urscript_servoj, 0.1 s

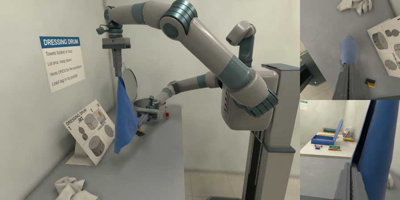R joints 68 40 -88 111 -29 5 -82, 593 63 226, 24 97 -10, 97 -24 1, 2. L joints 137 11 -126 62 -40 94 107, 662 108 518, 2 0 -100, 94 -35 2, 1. Torso joints 711. Base. Camera 389 971 667, 14 -94 -31, -99 -13 -4
servoj([1.1871, 0.7065, -1.5347, 1.9426, -0.5141, 0.0828, -1.4291]) # right
rq_move(251) # right
servoj([2.3936, 0.1936, -2.2028, 1.0778, -0.7017, 1.6391, 1.8631]) # left
rq_move(253) # left
set_torso([0.711])
set_base([0.000, 0.000, 0.0000])

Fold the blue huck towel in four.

servoj([1.4131, 0.7430, -1.7358, 1.9393, -0.4915, 0.1175, -1.3403]) # right
rq_move(254) # right
servoj([2.3666, 0.2344, -2.1447, 1.1060, -0.7682, 1.6175, 1.6093]) # left
rq_move(255) # left
set_base([0.000, 0.000, -0.0004])
